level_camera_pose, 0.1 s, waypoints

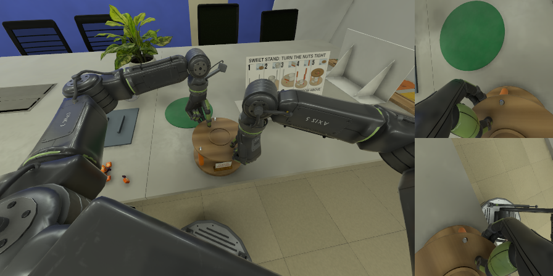R 96 389 271, -38 81 44, 49 59 -65, 19, tips 14 32 124, 23 68 124, 6 63 124, -10 43 56, -22 42 51. L -1 389 393, 35 79 -51, 50 -61 -61, 16, tips 15 -34 123, 23 -67 125, 6 -63 124, -10 -43 56, -22 -42 51. Base. Head 20 50. Camera 509, 0 77 64, 100 0 0
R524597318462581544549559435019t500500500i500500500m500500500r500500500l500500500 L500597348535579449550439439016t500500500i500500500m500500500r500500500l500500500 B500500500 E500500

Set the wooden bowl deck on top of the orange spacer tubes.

R524599318463582544549557435004t505510498i500492499m500492496r500499500 L500599348534580450550440438002t499493498i499508498m500506497r500500499l501501501 E500498
